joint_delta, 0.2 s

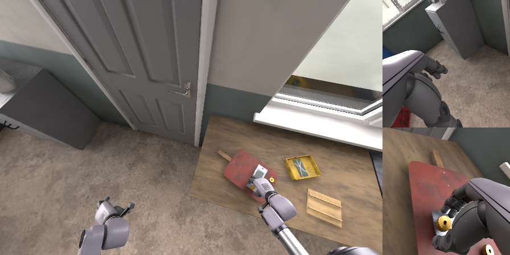R joints -44 20 103 4 -22 18, 200 -376 58, 0 0 -100, 100 -4 0, 42, tips 15 18 124, 23 75 125, 5 75 125, -11 40 66, -27 37 59. L joints -32 26 130 164 75 -107, 293 325 179, 12 1 -99, -61 -79 -9, 96, tips 15 12 123, 26 -105 124, 5 -106 125, -16 -106 122, -40 -102 103. Torso joints 659. Base. Head -15 63. Camera 221 -16 952, 44 -12 -89, -26 -97 0

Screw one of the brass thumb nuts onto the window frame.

R500589529829481132501t500500500i500500500m500501500r500500500l500500500 L500499500499500500500 B500500500
